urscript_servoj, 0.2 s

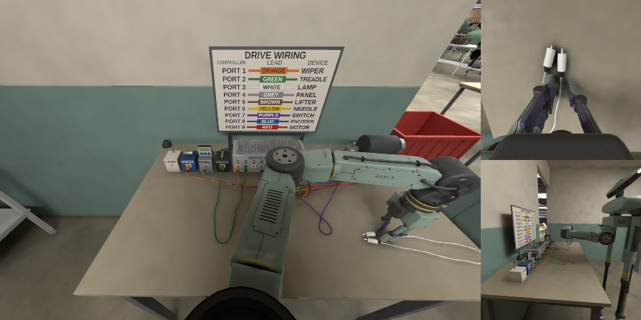R joints 13 92 85 92 -94 -97 161, 507 -459 22, -2 4 -100, 100 7 -1, 22. Torso joints 601. Base. Head 0 40. Camera 241 0 540, 77 0 -64, 0 -100 0
servoj([0.2224, 1.6066, 1.4832, 1.6041, -1.6358, -1.6928, 2.8124])
rq_move(207)
set_torso([0.601])
set_base([0.000, 0.000, 0.0000])
set_head([0.0004, 0.6965])

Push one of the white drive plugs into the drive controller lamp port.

servoj([0.1927, 1.6027, 1.4782, 1.6459, -1.6361, -1.6960, 2.8002])
set_base([0.000, 0.000, 0.0002])
